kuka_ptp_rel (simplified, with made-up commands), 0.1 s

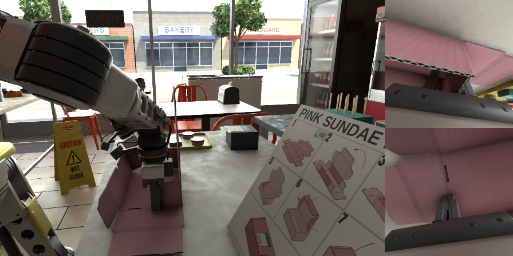R joints 75 28 -109 93 74 -65 76, 412 -108 15, 0 0 -100, 9 100 0, 3. L joints 46 42 -85 114 21 -72 75, 417 129 26, 50 -4 -86, 9 100 0, 36. Torso joints 449. Base. Camera 385 -688 357, 20 95 -25, 98 -21 -2

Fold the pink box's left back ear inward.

R: PTP_REL {A1 -0.04, A2 -0.04, A3 0.02, A4 -0.15, A5 0.07, A6 0.01, A7 -0.13}
R: GRIP(3.0)
L: PTP_REL {A1 0.32, A2 -0.73, A3 0.07, A4 -1.68, A5 0.50, A6 0.77, A7 -0.59}
L: GRIP(30.2)
